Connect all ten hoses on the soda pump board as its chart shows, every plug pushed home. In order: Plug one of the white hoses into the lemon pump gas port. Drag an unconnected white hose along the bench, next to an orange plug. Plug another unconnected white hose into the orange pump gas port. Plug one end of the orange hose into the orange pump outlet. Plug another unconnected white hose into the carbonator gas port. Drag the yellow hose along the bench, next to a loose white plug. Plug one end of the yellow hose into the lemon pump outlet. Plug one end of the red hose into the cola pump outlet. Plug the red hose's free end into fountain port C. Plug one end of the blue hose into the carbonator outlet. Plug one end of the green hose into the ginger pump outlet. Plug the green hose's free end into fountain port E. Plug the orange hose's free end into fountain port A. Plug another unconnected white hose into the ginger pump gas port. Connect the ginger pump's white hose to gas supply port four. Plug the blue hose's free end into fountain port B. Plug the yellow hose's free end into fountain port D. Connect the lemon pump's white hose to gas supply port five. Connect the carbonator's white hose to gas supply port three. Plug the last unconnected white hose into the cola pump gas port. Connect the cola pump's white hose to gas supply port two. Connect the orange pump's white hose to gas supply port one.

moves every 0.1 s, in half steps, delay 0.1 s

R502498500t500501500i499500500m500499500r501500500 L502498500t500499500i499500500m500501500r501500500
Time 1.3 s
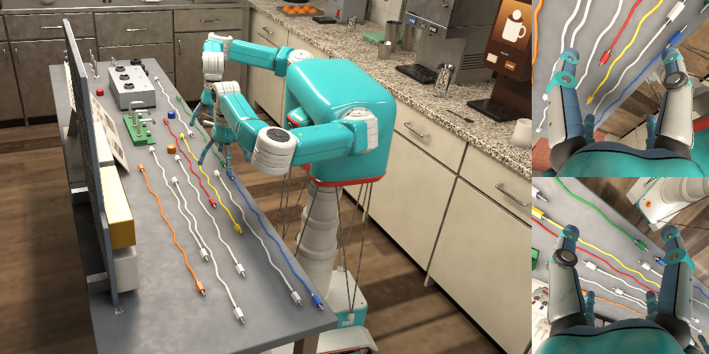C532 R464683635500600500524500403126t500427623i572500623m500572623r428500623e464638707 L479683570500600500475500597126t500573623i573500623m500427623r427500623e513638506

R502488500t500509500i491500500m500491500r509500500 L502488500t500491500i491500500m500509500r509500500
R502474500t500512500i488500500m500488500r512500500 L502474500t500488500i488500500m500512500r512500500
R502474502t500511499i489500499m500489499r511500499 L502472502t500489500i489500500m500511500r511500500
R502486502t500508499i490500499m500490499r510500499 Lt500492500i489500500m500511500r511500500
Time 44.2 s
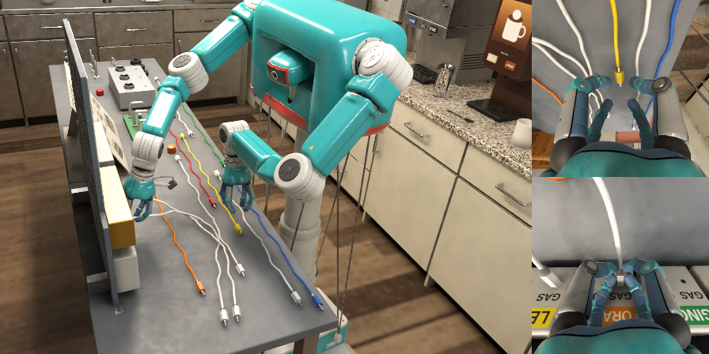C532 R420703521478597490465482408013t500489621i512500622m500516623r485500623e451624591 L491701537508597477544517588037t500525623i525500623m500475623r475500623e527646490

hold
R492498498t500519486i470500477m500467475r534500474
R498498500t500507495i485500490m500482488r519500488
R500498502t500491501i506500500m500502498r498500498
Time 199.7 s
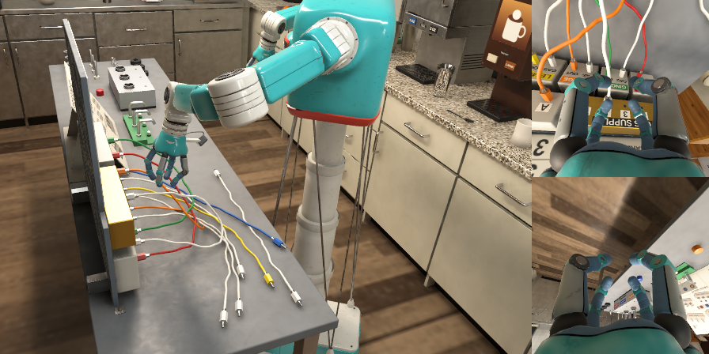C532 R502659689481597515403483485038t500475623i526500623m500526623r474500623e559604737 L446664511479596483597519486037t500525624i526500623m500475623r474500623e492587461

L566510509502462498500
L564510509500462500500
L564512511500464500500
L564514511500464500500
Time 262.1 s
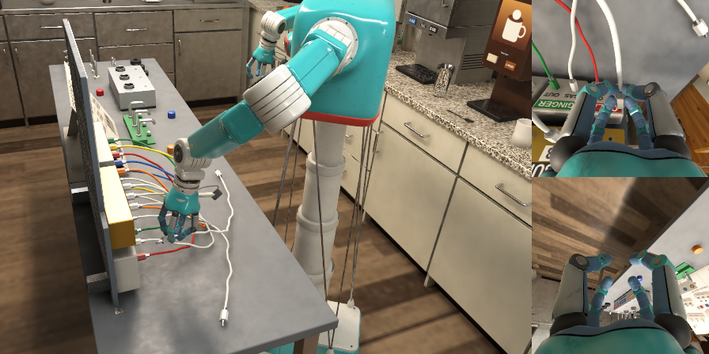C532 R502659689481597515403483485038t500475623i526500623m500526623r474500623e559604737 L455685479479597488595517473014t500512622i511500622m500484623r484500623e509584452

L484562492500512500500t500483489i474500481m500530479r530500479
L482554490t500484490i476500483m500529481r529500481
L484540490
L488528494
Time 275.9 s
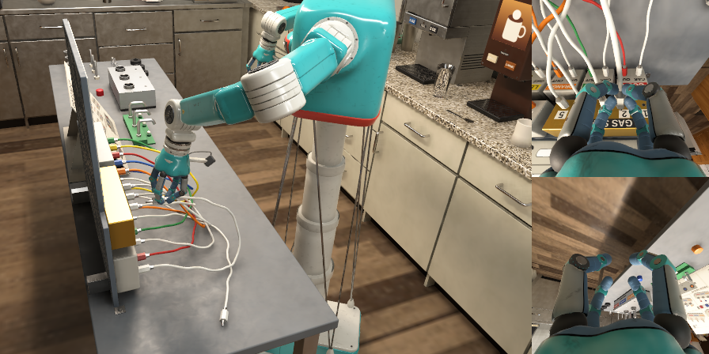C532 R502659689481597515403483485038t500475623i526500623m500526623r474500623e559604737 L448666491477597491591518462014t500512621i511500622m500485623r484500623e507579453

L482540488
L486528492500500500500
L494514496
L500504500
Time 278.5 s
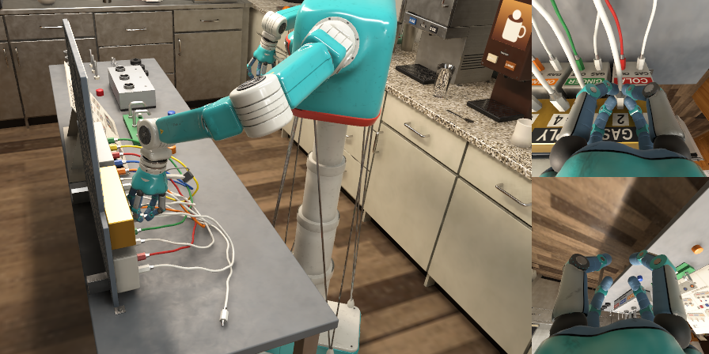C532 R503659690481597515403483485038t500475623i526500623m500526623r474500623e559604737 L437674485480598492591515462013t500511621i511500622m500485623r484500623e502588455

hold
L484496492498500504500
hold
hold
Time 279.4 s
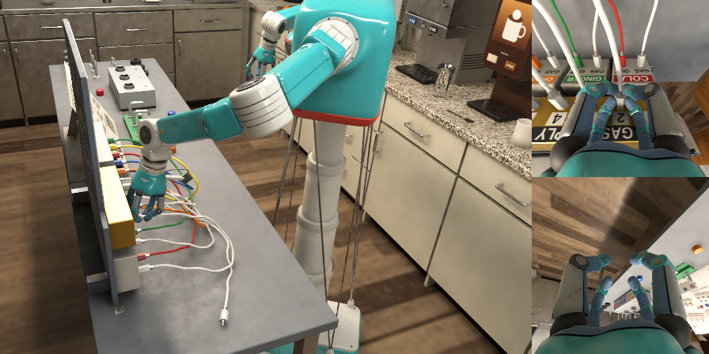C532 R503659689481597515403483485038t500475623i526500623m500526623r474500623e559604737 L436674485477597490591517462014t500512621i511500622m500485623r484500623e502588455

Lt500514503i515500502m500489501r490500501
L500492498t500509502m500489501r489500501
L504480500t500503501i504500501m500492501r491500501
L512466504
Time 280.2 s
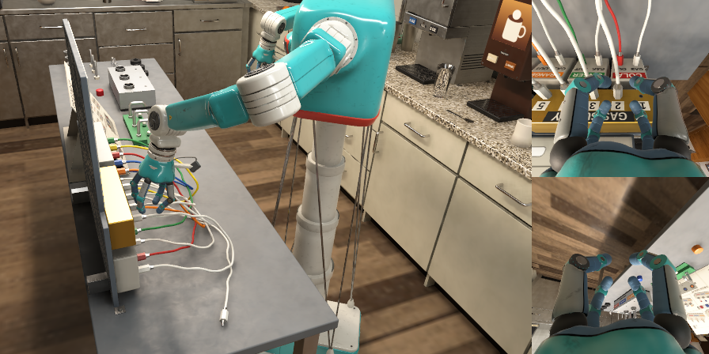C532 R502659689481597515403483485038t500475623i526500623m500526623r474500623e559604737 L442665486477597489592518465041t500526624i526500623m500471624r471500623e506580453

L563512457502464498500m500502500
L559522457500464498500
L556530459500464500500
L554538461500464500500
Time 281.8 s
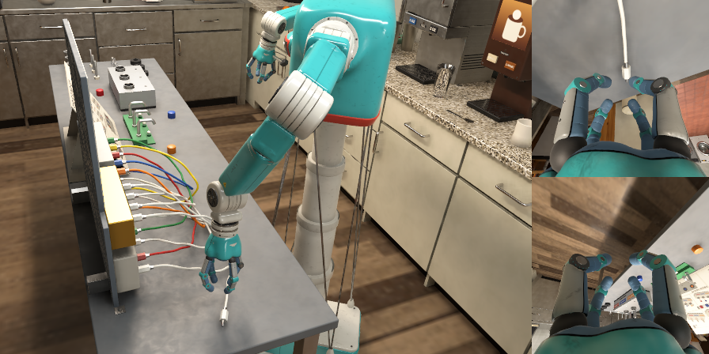C532 R502659689481597515403483485038t500475623i526500623m500526623r474500623e559604737 L485699455497597477577517561037t500525624i525500623m500474623r475500623e519584449

L508508494500494500500
hold
hold
hold
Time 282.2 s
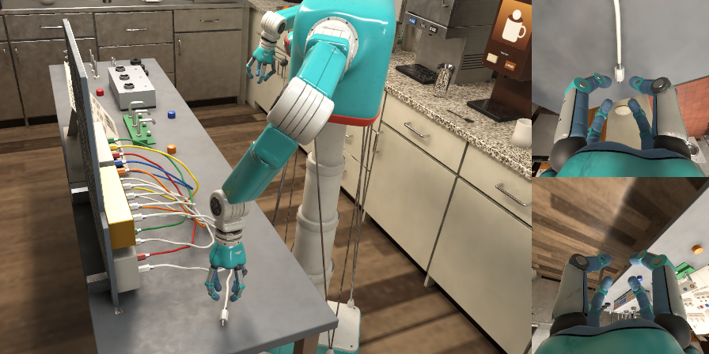C532 R502659689481597515403483485038t500475623i526500623m500526623r474500623e559604737 L488702453499597476573517566037t500525624i525500623m500474623r475500623e519586448

L500512502
L498528502
L498542502
L498548502
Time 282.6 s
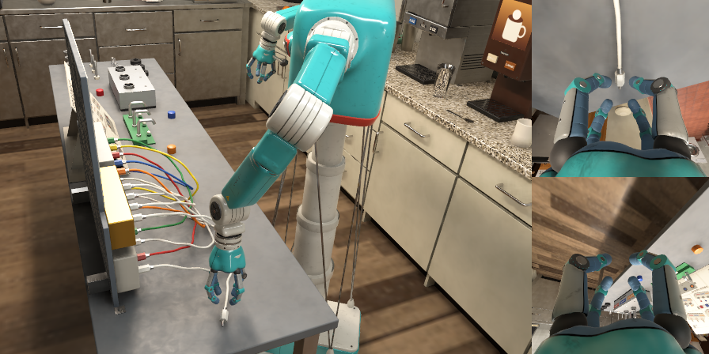C532 R502659689481597515403483485038t500475623i526500623m500526623r474500623e559604737 L487706454499597476573517566037t500525624i525500623m500474623r475500623e519590449

L500542502
L500532502500500500500
L500526500
L502520500
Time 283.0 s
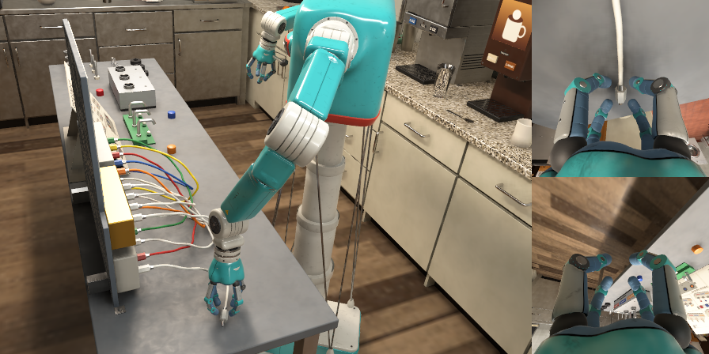C532 R502659689481597515403483485038t500475623i526500623m500526623r474500623e559604737 L487715454499597476574517566037t500525624i525500623m500474623r475500623e519599450

L502510500
Lt500501500
Lt500496501i496500501m500506500r505500500
hold
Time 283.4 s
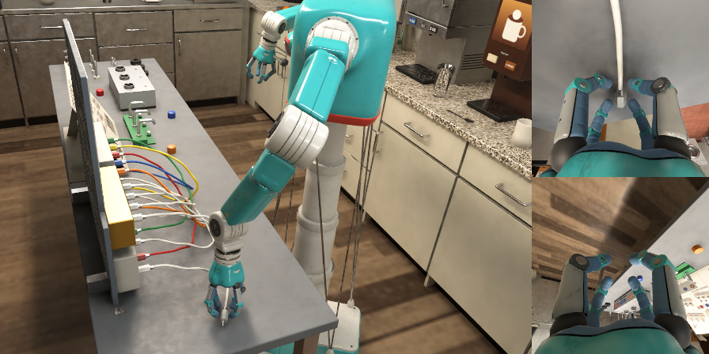C532 R503659689481597515403483485038t500475623i526500623m500526623r474500623e559604737 L487716454499597476574517566035t500523622i524500622m500475623r475500623e519601451

Lm500506500r505500500
Lt500496501i496500501m500506500r505500500
Lt500496501i496500501m500506500r505500500
Lt500496500i496500500m500506499r506500499
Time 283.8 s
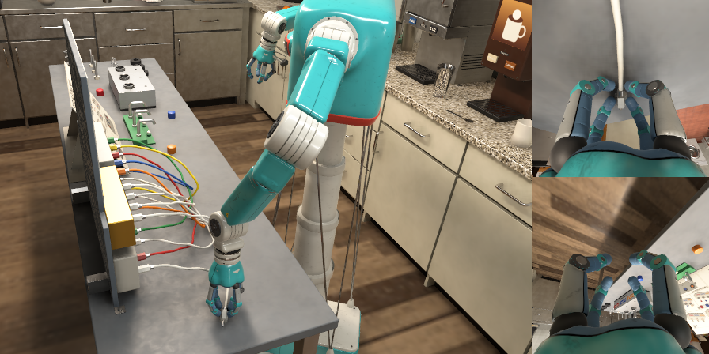C532 R503659689481597515403483485038t500475623i526500623m500526623r474500623e559604737 L487716455499597476574517566021t500516623i518500623m500482624r481500623e519601451

Lt500495500i496500500m500502499r501500499
Lt500501500i496500500
Li496500500
Lt500496498i495500497m500508496r507500497
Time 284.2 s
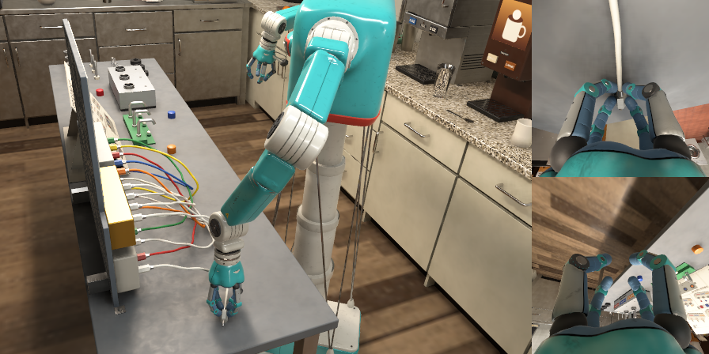C532 R503659689481597515403483485038t500475623i526500623m500526623r474500623e559604737 L487717454499597476574517566017t500513623i514500623m500483624r482500623e519601451

Lt500485492i481500488m500522487r522500488
Lt500477485i470500476m500533476r533500477
Lt500475483i467500473m500536472r535500473
hold
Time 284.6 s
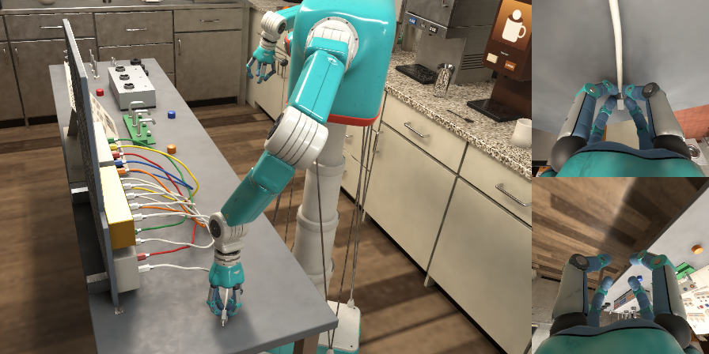C532 R502659689481597515403483485038t500475623i526500623m500526623r474500623e559604737 L487717454499597476574517566013t500510621i511500621m500484622r484500622e519601451

hold
L500484498i469500474
L500464498500502500500
L500440498500508500500t500482489i475500482m500530480r528500481
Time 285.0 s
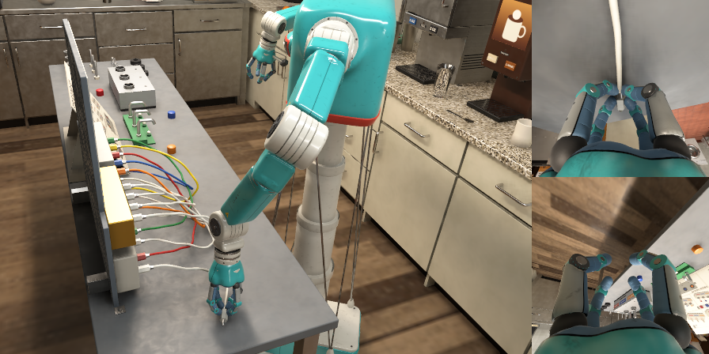C532 R502659689481597515403483485038t500475623i526500623m500526623r474500623e559604737 L487714454499597476574517565012t500510621i511500621m500484622r484500622e519598450

L500424500500516500500t500484490i477500484m500527482r526500483
L498420502500524500500m500527483r526500484
L494424506500532500500
L486428512500534500500
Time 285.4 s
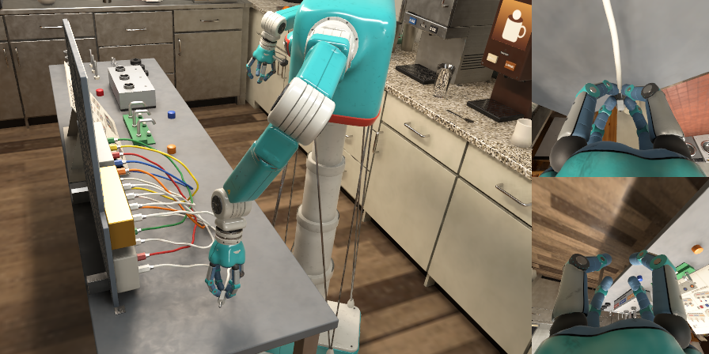C532 R502659689481597515403483485038t500475623i526500623m500526623r474500623e559604737 L487700455495597476582518554012t500510622i511500621m500484623r484500622e520586448

L476432518500536500500
L470436524502536498500
L466438526502534498500
L464438526500534500500
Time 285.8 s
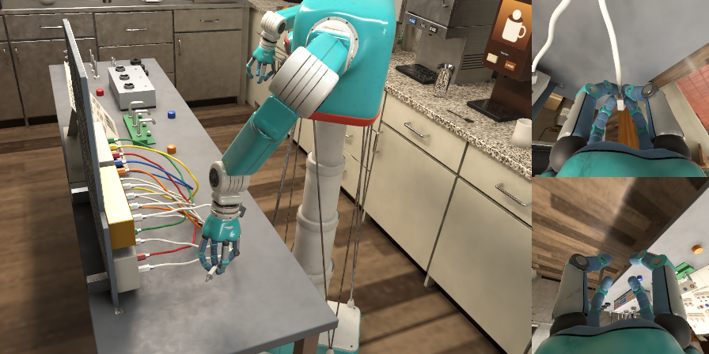C532 R502659689481597515403483485038t500475623i526500623m500526623r474500623e559604737 L481685459489597479594517530012t500510622i511500621m500484623r484500623e519573449

L462440528500536500500
L460444532500536500500
L458448533500536500500
L456454537502536500500
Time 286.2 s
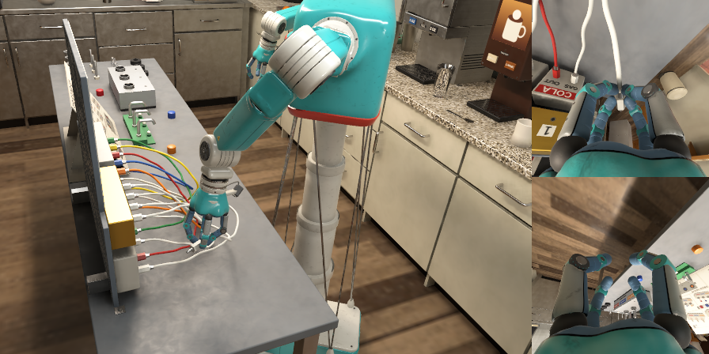C532 R502659689481597515403483485038t500475623i526500623m500526623r474500623e559604737 L473673466484597482598517504012t500510622i511500621m500484623r484500623e519565450

L452460537502534500500
L448466541500534500500t500481488i474500481m500531479r529500480
L444476541500534500500t500479485i471500477m500533475r532500476
L442494535500532500500t500477483i468500474m500536472r534500473
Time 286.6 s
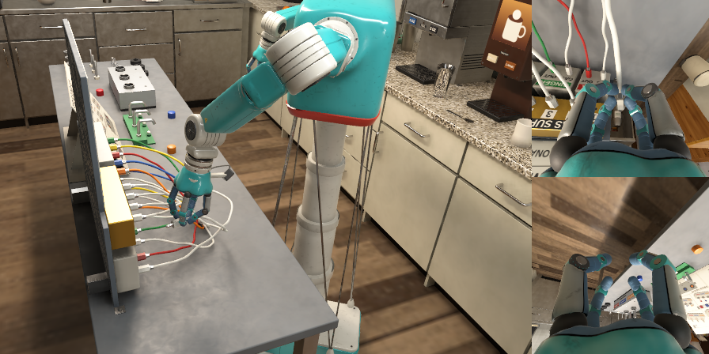C532 R502659689481597515403483485038t500475623i526500623m500526623r474500623e559604737 L462665474479597487596517478012t500510622i511500621m500484623r484500623e518564451

L446512525500526500500
L458530513500516500500i469500474
L470538498500506500500
L482536492t500482488i475500481m500530479r528500480
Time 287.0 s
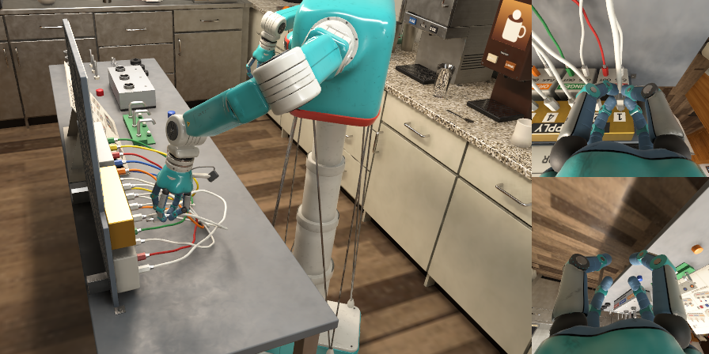C532 R502659689481597515403483485038t500475623i526500623m500526623r474500623e559604737 L451669479478597490591517463012t500510621i511500621m500484623r484500623e513574451

L488526492t500484490i477500484m500527482r526500483
L494514496
hold
L502498500
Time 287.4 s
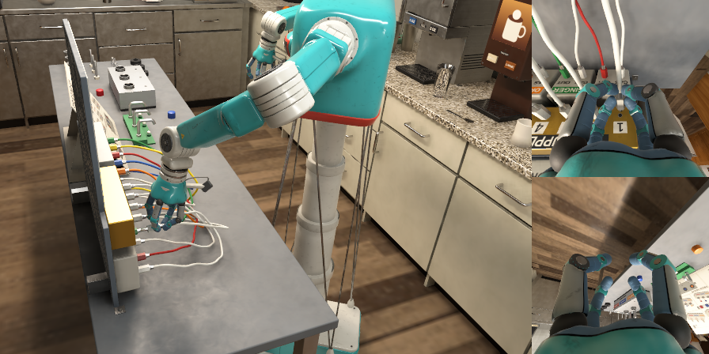C532 R502659689481597515403483485038t500475623i526500623m500526623r474500623e559604737 L449674478478597490591517463012t500510622i511500621m500484623r484500623e510580451

hold
hold
hold
hold
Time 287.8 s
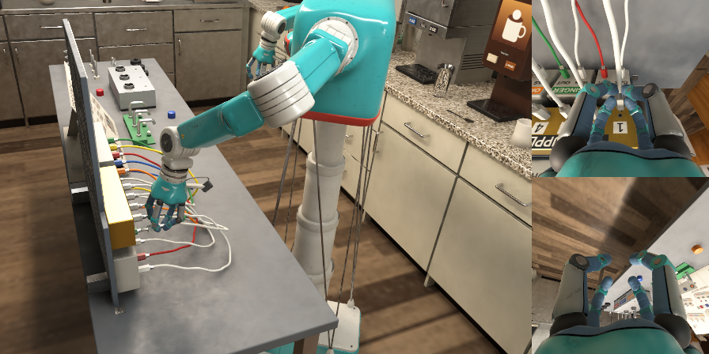C532 R502659689481597515403483485038t500475623i526500623m500526623r474500623e559604737 L449674478478597490591517463012t500510622i511500621m500484623r484500623e510580451

L494494496502504498500
L488492494502508498500
L486494494
L488498494
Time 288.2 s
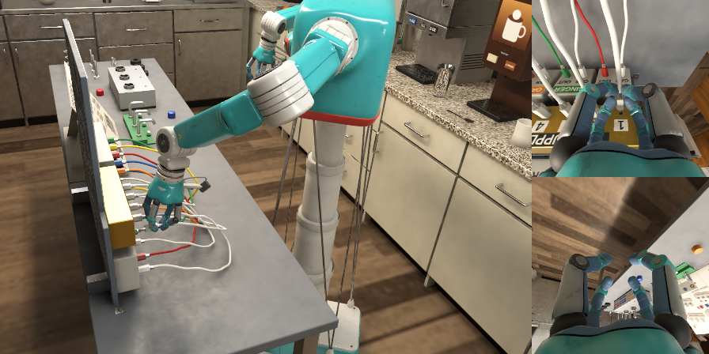C532 R502659689481597515403483485038t500475623i526500623m500526623r474500623e559604737 L447674477478597492590517460012t500510622i511500621m500484623r484500623e510580451

Re500502500 L492498494e492498504
L492496494
L492496496
L492498498
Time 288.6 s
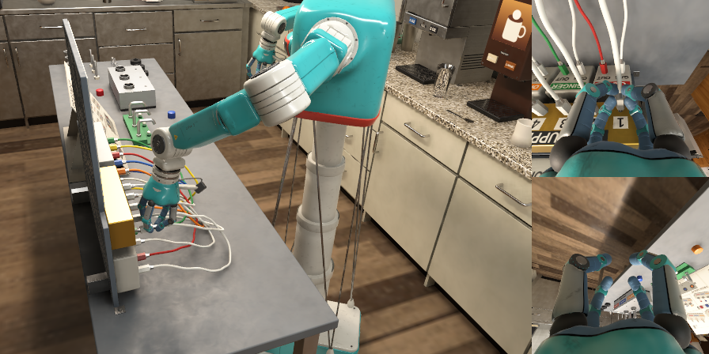C532 R502659689481597515403483485038t500475623i526500623m500526623r474500623e559604737 L445674476478597492590517460012t500510622i511500621m500484623r484500623e509580452

L492496496
L492496494
Lt500481488i474500481m500531479r529500480
Lt500479485i471500477m500533475r532500476
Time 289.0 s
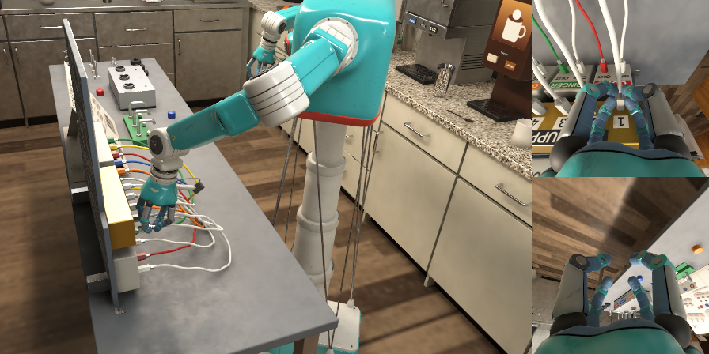C532 R503659689481597515403483485038t500475623i526500623m500526623r474500623e559604737 L444674476479597492590516460013t500510622i511500621m500484623r484500623e508581452

L494496496t500477483i468500474m500536472r534500473
hold
hold
L488496494
L484496490
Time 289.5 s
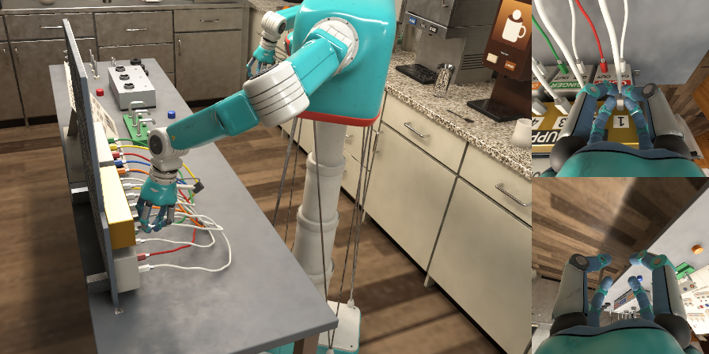C532 R503659689481597515403483485038t500475623i526500623m500526623r474500623e559604737 L444674475479597492590516460012t500510621i511500621m500484623r484500622e508581452

L482498490500500500500
L482496488
L480496488
L478496490
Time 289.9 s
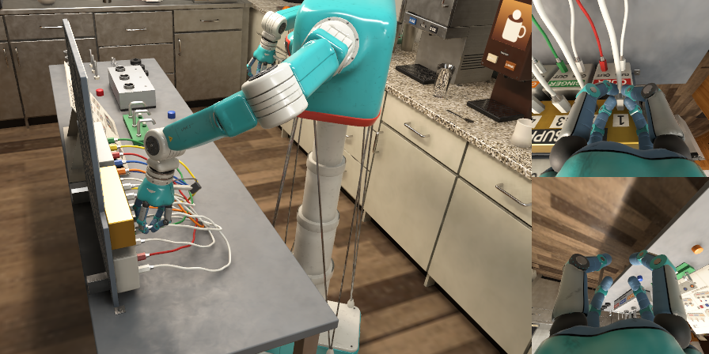C532 R503659690481597515403483485038t500475623i526500623m500526623r474500623e559604737 L442674475480598493590516460012t500510621i511500621m500484623r484500622e507582452

hold
hold
L486496492
hold
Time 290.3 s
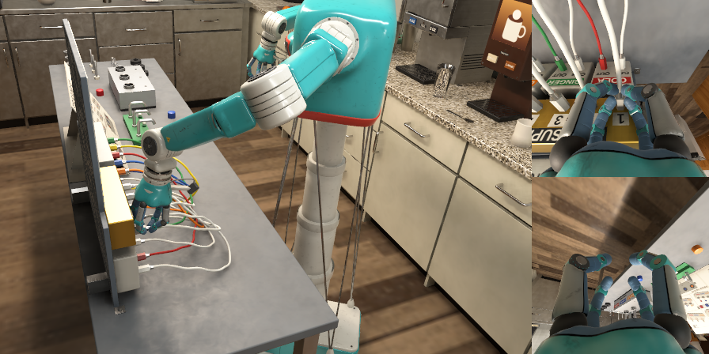C532 R503659689481597515403483485038t500475623i526500623m500526623r474500623e559604737 L441674474480598492590515460012t500510621i511500621m500484623r484500622e507582453

hold
hold
L494496496t500480485i471500477m500533475r531500476
L498496498t500493494i486500490m500518488r517500489
L500496498t500509501i506500500m500498499r498500499
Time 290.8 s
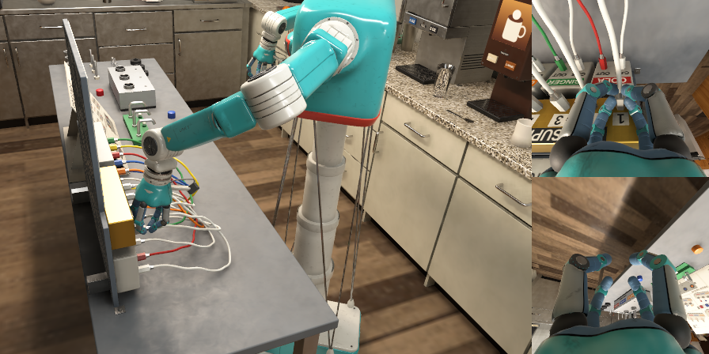C532 R503659689481597515403483485038t500475623i526500623m500526623r474500623e559604737 L441674474479598492590516460012t500510621i511500621m500484623r484500622e507582453

Lt500515502i514500502m500491501r491500501
Lt500516502i515500502m500489501r489500501
L502496500t500509501m500490501r490500501
L508484502t500502500i504500500m500496500r495500500
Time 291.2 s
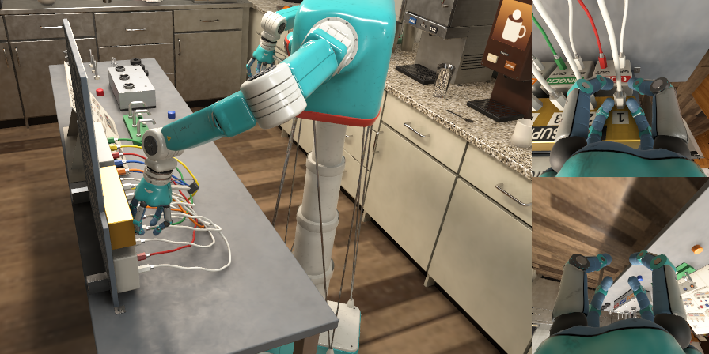C532 R502659689481597515403483485038t500475623i526500623m500526623r474500623e559604737 L441674474479597492590516460036t500525623i524500623m500476623r477500623e507582452

L514468506
L526454512i499500500m500501500
L540446514r501500500
L558446509
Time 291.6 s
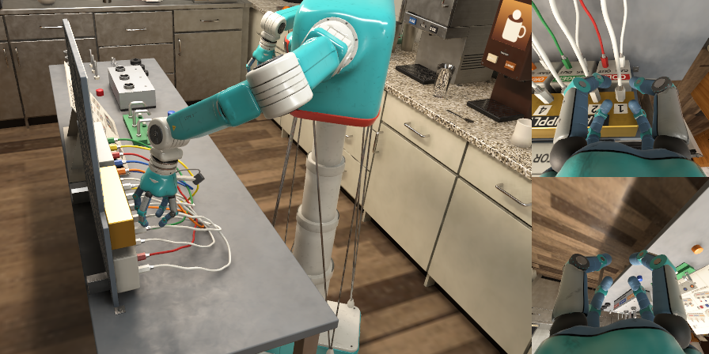C532 R502659689481597515403483485038t500475623i526500623m500526623r474500623e559604737 L445666476479597492590516460038t500526623i526500623m500474623r473500623e510576452

L574452503
L586456499
L586462499
L578466499
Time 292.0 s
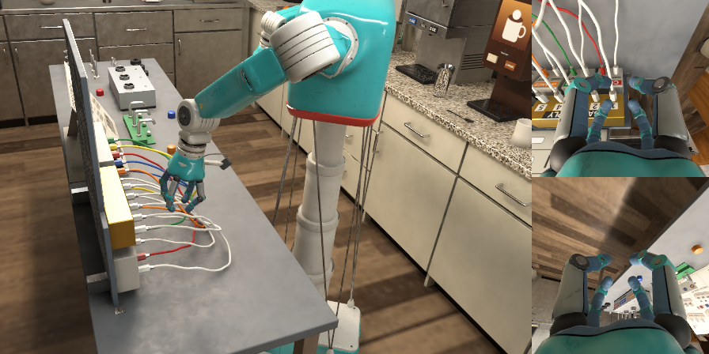C532 R502659689481597515403483485038t500475623i526500623m500526623r474500623e559604737 L462657476479597492590516460038t500525623i525500623m500474623r474500623e519559452

L568472497
L550480497
L534486500
L516492500
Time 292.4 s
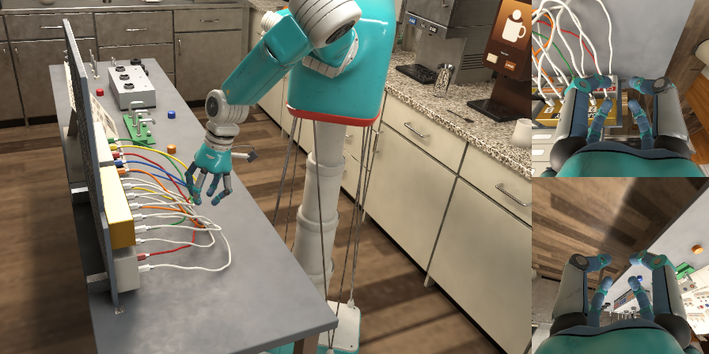C532 R502659689481597515403483485038t500475623i526500623m500526623r474500623e559604737 L474652476479597492590516460038t500525623i525500623m500474623r474500623e526545457

L506496498
hold
L500498500
hold
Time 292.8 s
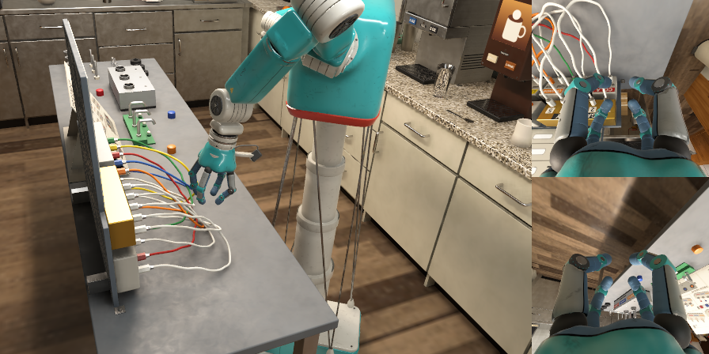C532 R502659689481597515403483485038t500475623i526500623m500526623r474500623e559604737 L476651476479597492590516460038t500525623i525500623m500474623r474500623e527542458

hold
hold
hold
hold
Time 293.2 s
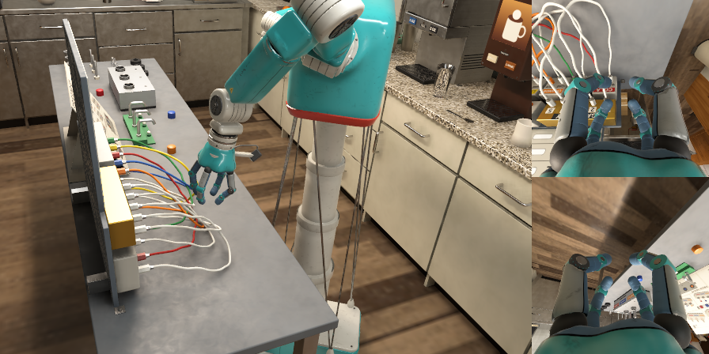C532 R502659689481597515403483485038t500475623i526500623m500526623r474500623e559604737 L476651476479597492590516460038t500525623i525500623m500474623r474500623e527543457

hold
hold
hold
hold
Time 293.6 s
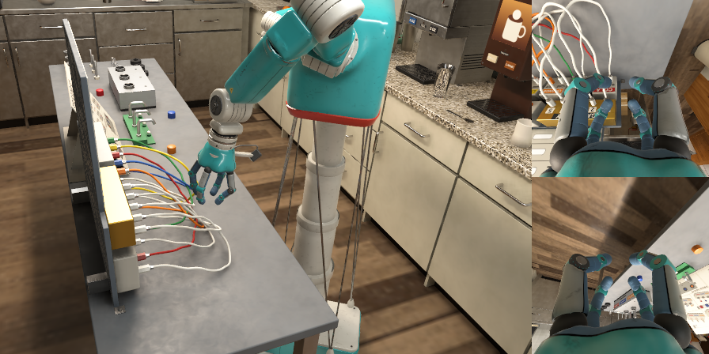C532 R502659689481597515403483485038t500475623i526500623m500526623r474500623e559604737 L476651476479597492590516460038t500525623i525500623m500474623r474500623e527543457

done
